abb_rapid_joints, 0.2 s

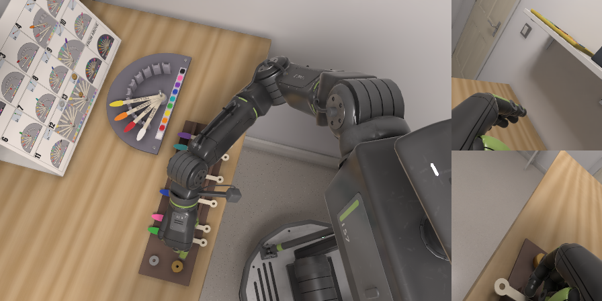R joints 13 43 -34 115 58 -65 -25, 371 -142 12, -1 0 -100, 44 90 0, 0, tips 17 35 106, 19 56 107, 7 44 71, -10 40 63, -21 39 57. L joints 62 41 -43 139 22 -98 136, 492 131 412, 70 -62 -35, -65 -76 3, 96, tips 15 12 123, 21 -106 124, 4 -106 125, -13 -107 122, -28 -104 102. Torso joints 472. Base. Camera 309 59 1035, -6 -37 -93, -98 18 -1
T_ROB_R: MoveAbsJ [13.4,42.8,-33.7,115.0,58.5,-64.5,-24.9], vmax, fine, tool0;
T_ROB_R: g_MoveTo 0.0;
T_ROB_R: Set_thumb [17.4,35.1,105.9];
T_ROB_R: Set_index [18.7,56.1,106.8];
T_ROB_R: Set_middle [6.7,43.8,70.6];
T_ROB_R: Set_ring [-9.8,40.0,62.9];
T_ROB_R: Set_little [-20.7,39.1,56.7];
T_ROB_L: MoveAbsJ [61.7,41.3,-42.8,139.2,21.7,-98.4,136.4], vmax, fine, tool0;
T_ROB_L: g_MoveTo 96.0;
T_ROB_L: Set_thumb [15.0,12.0,123.1];
T_ROB_L: Set_index [21.1,-105.6,124.2];
T_ROB_L: Set_middle [4.0,-106.2,125.3];
T_ROB_L: Set_ring [-12.6,-106.9,121.5];
T_ROB_L: Set_little [-28.2,-104.4,102.2];
Set_torso [472.3];
Set_base [0.0,0.0,0.0];

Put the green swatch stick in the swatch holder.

T_ROB_R: MoveAbsJ [15.3,43.7,-32.8,117.7,59.8,-67.4,-22.5], vmax, fine, tool0;
T_ROB_R: Set_thumb [18.4,43.2,102.0];
T_ROB_R: Set_index [19.8,49.2,103.8];
T_ROB_R: Set_middle [6.7,43.8,67.6];
T_ROB_R: Set_ring [-9.8,40.0,59.9];
T_ROB_R: Set_little [-20.2,39.9,55.3];
